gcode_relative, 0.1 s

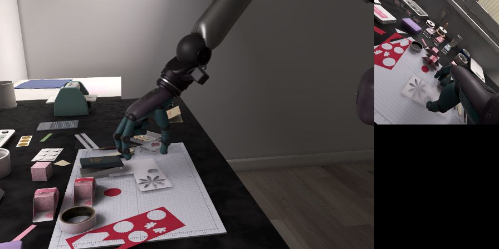R 525 287 64, -1 5 -100, 56 83 4, 66, tips 15 7 124, 24 87 125, 6 88 125, -10 40 66, -21 39 60. Camera 45 820 344, 55 -78 -30, -82 -57 0

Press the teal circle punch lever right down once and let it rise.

G91 G1 X14.1 Y11.0 Z1.5 A0.8 B-1.1 C-0.6 S65.5
